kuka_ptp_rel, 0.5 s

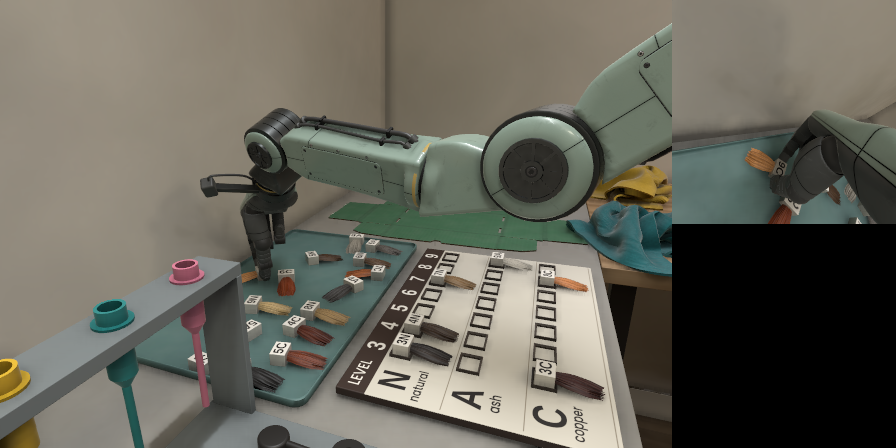R joints -34 44 52 -23 -67 41, 741 383 827, 0 0 -100, 100 -5 0, 12, tips 19 33 149, 21 75 150, 8 53 87, -14 49 77. Torso joints 608. Base. Camera -6 514 1149, 89 -32 -32, -35 -94 -3

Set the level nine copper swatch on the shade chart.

PTP_REL {A1 0.00, A2 0.04, A3 -0.43, A4 -0.06, A5 0.36, A6 0.16}
GRIP(0.0)
SET_thumb({thumb_x 0.4, thumb_y 3.5, thumb_z -1.5})
SET_index({index_x 0.8, index_y -2.9, index_z -0.7})
SET_middle({middle_x 0.1, middle_y 0.3, middle_z -5.8})
SET_ring({ring_x 0.0, ring_y 1.5, ring_z -4.2})
SET_torso({t1 40.0})
